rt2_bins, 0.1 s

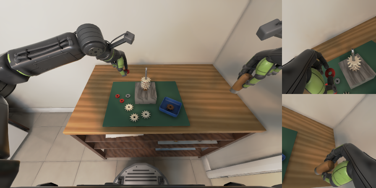R 370 -359 1110, 0 1 -100, 91 -41 0, 19, tips 15 28 124, 24 65 126, 6 60 124, -10 43 56, -22 42 51. L 508 69 1044, 0 -27 -96, -100 0 0, 11, tips 18 -28 106, 17 -65 108, 6 -43 66, -10 -41 59, -21 -40 54. Base. Head 0 49. Camera 100 -1 1349, 66 0 -75, 0 -100 0

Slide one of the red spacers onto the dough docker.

0 128 128 128 128 128 128 244 127 127 129 128 128 128 128 128 128 128 128 128 128 128 128 136 113 133 128 128 127 234 128 128 128 128 128 128 128 128 128 128 128 128 128 128 128 128 128 128 128 128
